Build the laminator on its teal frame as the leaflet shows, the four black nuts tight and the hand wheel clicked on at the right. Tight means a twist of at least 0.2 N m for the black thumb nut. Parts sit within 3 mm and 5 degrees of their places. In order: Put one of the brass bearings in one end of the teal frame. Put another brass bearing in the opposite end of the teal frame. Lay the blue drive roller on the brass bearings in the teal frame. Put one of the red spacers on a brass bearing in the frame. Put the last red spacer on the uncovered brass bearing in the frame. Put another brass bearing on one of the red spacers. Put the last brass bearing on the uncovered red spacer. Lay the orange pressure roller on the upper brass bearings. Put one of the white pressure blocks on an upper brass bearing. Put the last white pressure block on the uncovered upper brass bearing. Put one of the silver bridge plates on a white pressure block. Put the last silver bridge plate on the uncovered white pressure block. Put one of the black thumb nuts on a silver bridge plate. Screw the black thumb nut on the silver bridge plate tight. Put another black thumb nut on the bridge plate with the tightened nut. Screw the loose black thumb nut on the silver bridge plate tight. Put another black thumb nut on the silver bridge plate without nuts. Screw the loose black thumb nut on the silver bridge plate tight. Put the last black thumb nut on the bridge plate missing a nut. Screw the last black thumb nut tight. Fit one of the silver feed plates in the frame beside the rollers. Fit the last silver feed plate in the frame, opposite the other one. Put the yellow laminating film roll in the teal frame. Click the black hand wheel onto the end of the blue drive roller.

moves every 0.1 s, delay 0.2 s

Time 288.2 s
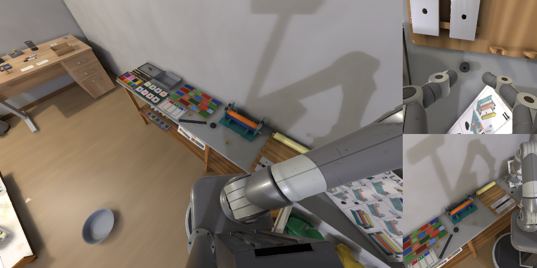C557 R668700294499600500562500579038t500468676i530624658m500530678r470622659e610553284

R501506499
hold
hold
hold
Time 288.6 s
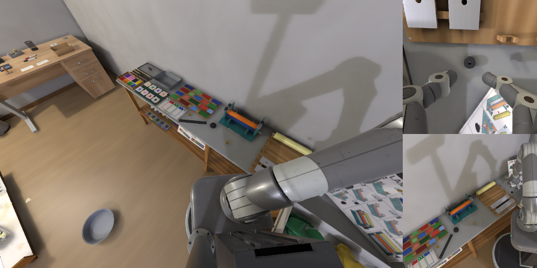C557 R670704291500600500565500576038t500468676i530624658m500530678r470622659e612555284

hold
R499508501
R499517500
R500522500
R499524500
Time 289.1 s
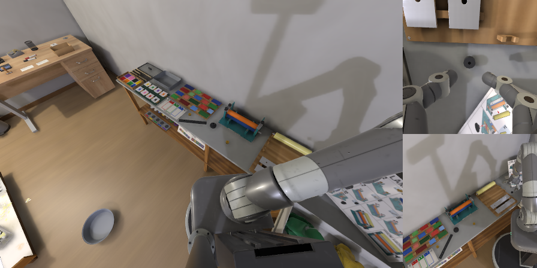C557 R670706292500600500565500576038t500468676i530624658m500530678r470622659e614557284

R499521500
R500517500
R500511500
R500507500
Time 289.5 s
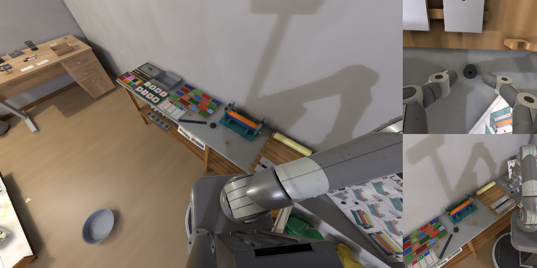C557 R669716292500600500565500576038t500468676i530624658m500530678r470622659e618563285

hold
R500501500
hold
hold
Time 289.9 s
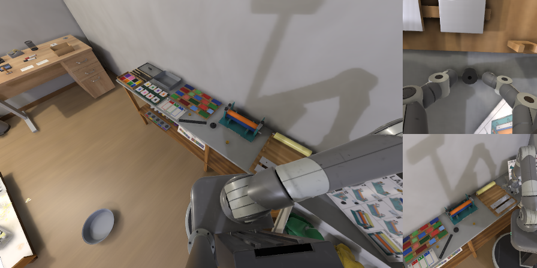C557 R669719292500600500565500576038t500468676i530624658m500530678r470622659e619565285

Rt500509500i500501499m500491500r500503498
Rt500502499m500497499
Rt500506499i500499500m500492498r500500499
Rt500505500i500502498m500495500r500501499
Rt500504501m500497501
Rt500499501m500501501
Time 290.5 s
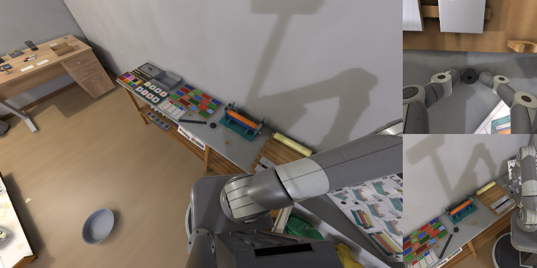C557 R669719292500600500565500576026t500473675i530621661m500523677r470623658e619565285

Rt500502499i500502498m500495498r500498502
Rt500507497i500498502m500488495r500493506
Rt500511496i500494505m500483494r500493506
Ri500492506m500485494r500492506
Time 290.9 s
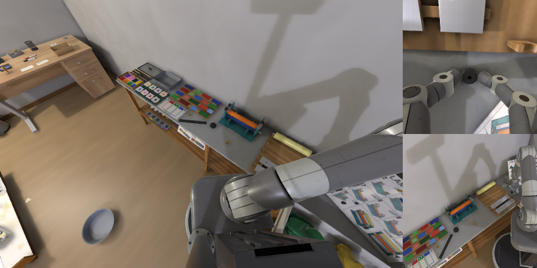C557 R669719292500600500565500576023t500475676i530621660m500521677r470623658e619565285

R499497500t500511497i500492506m500485495r500492506
R499493500t500511496i500493505r500492506
R499486501500499500500i500492505r500492505
R498479503500498500500r500492505
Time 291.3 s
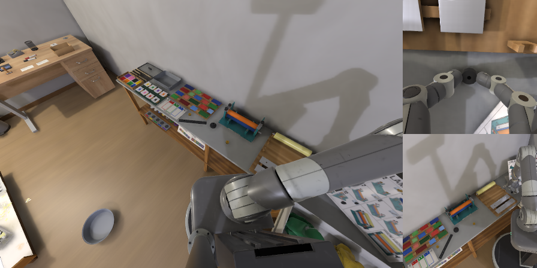C557 R669718292500600500565500576020t500476675i530612667m500520677r470613666e618564285

R494475511499492500500i500495503m500484494r500492505
R485476522499484501500t500510497i500494503r500492505
R479480533500477501500
R475484539500473500500i500495502
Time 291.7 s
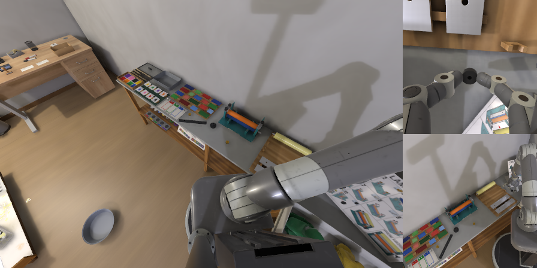C557 R667709295500600500557500582020t500477675i530605672m500520677r470604672e612556287

R473486542500471500500i500495502
R472486543500471500500i500495502
R472486543500471500500
R473486543500471501500
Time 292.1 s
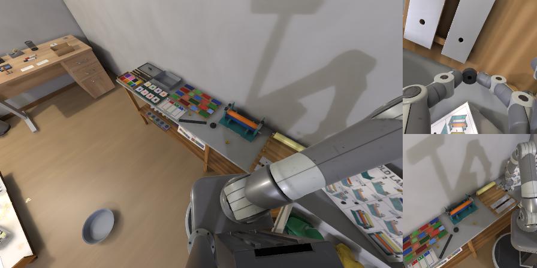C557 R656702313500600500518500598020t500477675i530598675m500520677r470599675e604549292

R473487542500471501500
R473487542500470500500
R473486543500470500500
R472486543500471500500
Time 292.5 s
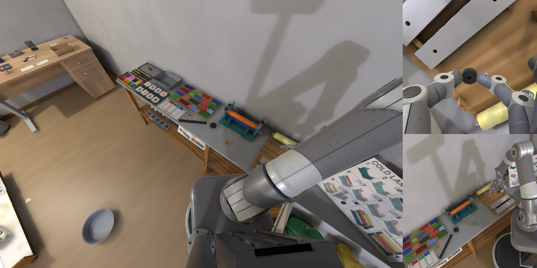C557 R644696332500600500473500596020t500477675i530596676m500520677r470599675e598546297

R473487543500471500500
R473486542500471501500
R473486542500471501500
R473486543500470500500
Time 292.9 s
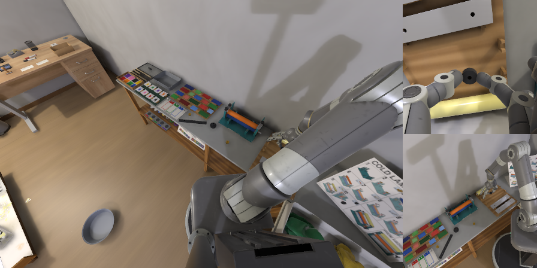C557 R632689351501600500433501574020t500477675i530596676m500520677r470599675e593544302

R473487543500470500500
R473487542500471500500
R473487541501472500500
R474489540501473501500
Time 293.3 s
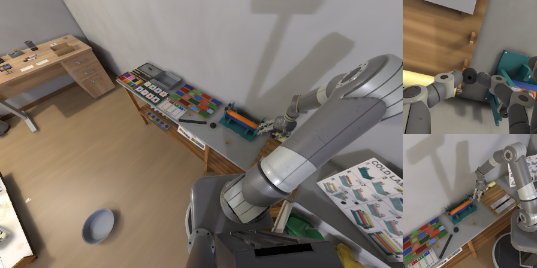C557 R620683370500600499407501536020t500477675i530595676m500520677r470599675e590545307

R478494535500476501500
R483501527500481500500
R489507517501488500500
R495510507
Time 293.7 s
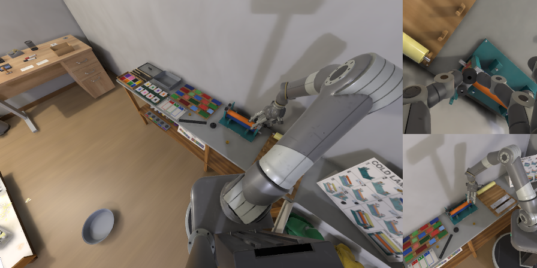C557 R610679387500600499400500497020t500477675i530596676m500520677r470599675e589549314

R499510501
hold
R500501500500500500500
hold
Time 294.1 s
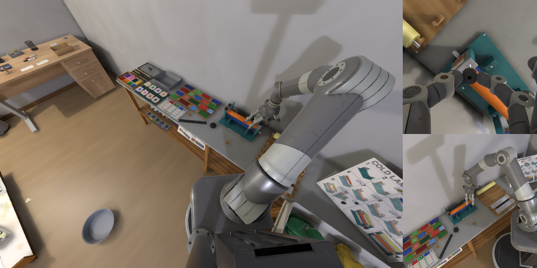C557 R608683390500600500400500490020t500477675i530595676m500520677r470599675e590551316

hold
R500502500
R500505500
R500508499
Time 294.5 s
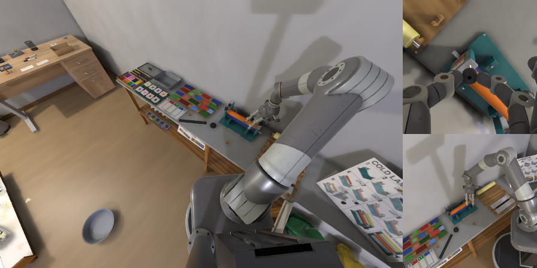C557 R608683390500600500400500490020t500477675i530595676m500520677r470599675e590551316

R500509500
R499507500
R499505500
R500505500
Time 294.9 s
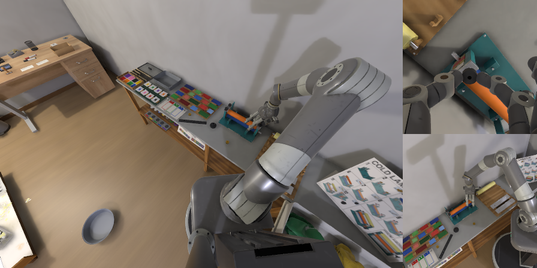C557 R608687390500600500400500490020t500477675i530595676m500520677r470599675e591553318

R500505500
R500504500
R500504500e503503500
R500503500e503503500
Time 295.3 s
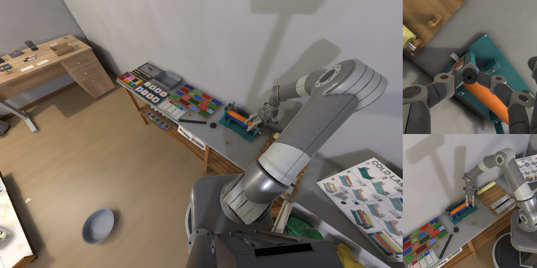C557 R608689390500600500400500490020t500477675i530595676m500520677r470599675e592554318

R500502500e502501500
hold
hold
hold
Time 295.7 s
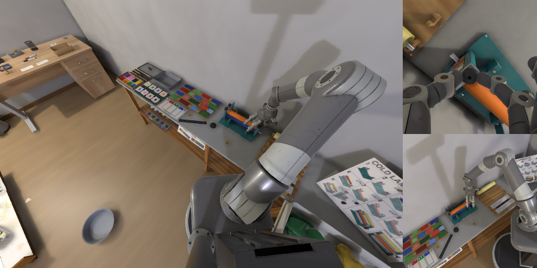C557 R608690390500600500400500490020t500477675i530595676m500520677r470599675e593555319

R500500499500522500500
R500501499500544500500
R499500500500551500500
R500500500499548500500
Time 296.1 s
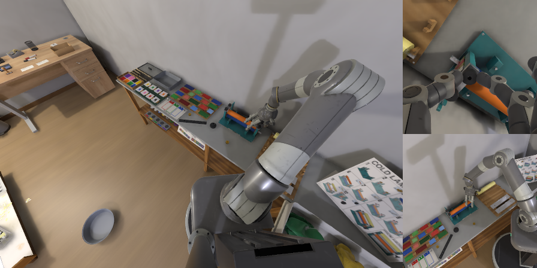C557 R608690390500600500403500523020t500477675i530595676m500520677r470599675e590554320

R500500500499529500500
R500500500500509500500
hold
hold
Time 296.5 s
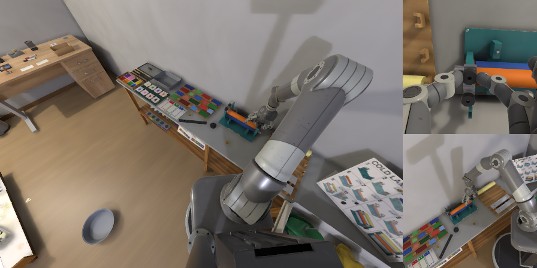C557 R608690390500600500423500564019t500477675i530595676m500520677r470599675e586553322

Rt500505498m500492497
Rt500501500m500499500
Rt500498500m500501500
Rt500497500m500502500
Rt500496500m500503500
Rm500503500
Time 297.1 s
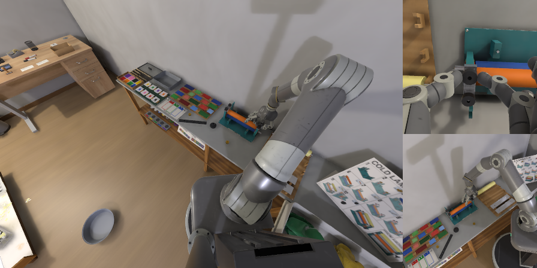C557 R608690390500600500423500564024t500475675i530595676m500522677r470599675e586553322

Ri500505497m500503500r500505497
Rt500498500i500515492m500503500r500514491
Rt500498500i500517490r500519487
Ri500520487r500515489
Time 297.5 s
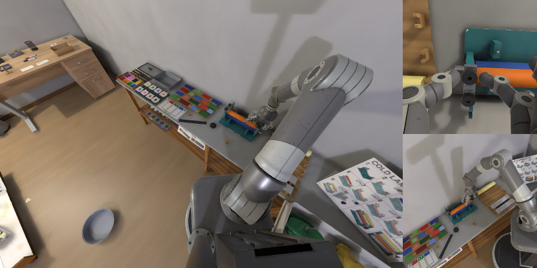C557 R608691390500600500423500564030t500472676i530601673m500526677r470605672e586553322

R500501495i500515489r500512491
R502503485r500507494
R507503489i500505496r500504496
R514501507r500502498
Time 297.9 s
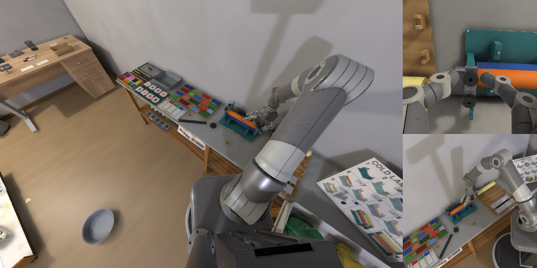C557 R608691387500600500423500564033t500471676i530622659m500527678r470622659e586552321

R509501520m500497500
R494501523500501499500m500494499
R480501510
R477499492m500499500
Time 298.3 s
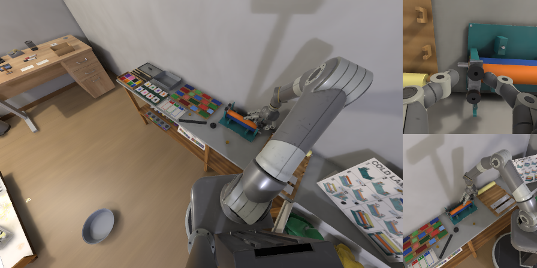C557 R609692393500600500423500564034t500471676i530624657m500528678r470624657e586555324

R488499480500500500500
R506500478t500505499
R520500490
R522501507t500501500
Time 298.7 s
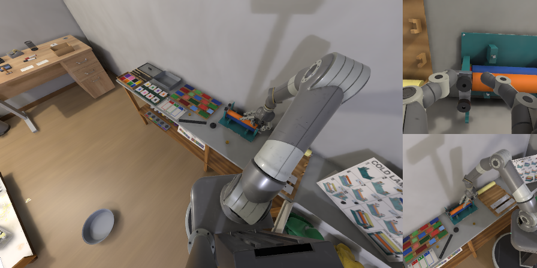C557 R606691387501600500423501564035t500469676i530624657m500527678r470624657e585551322

R511500520
R494500522m500494499
R480500510
R477499492m500499500
